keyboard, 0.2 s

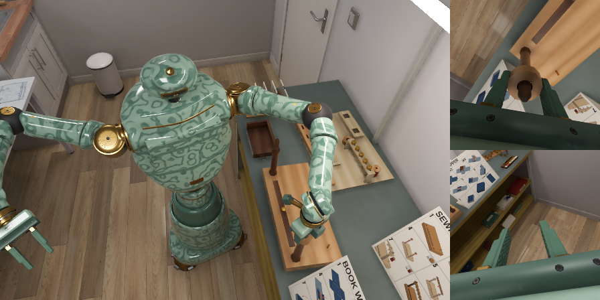R -531 780 268, 63 53 -56, -66 0 -75, 46. L 210 923 373, -1 100 -1, 83 1 56, 46. Base. Camera 1173, -3 79 62, 100 4 0

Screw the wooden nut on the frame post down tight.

L> d1 f1 e2 x8
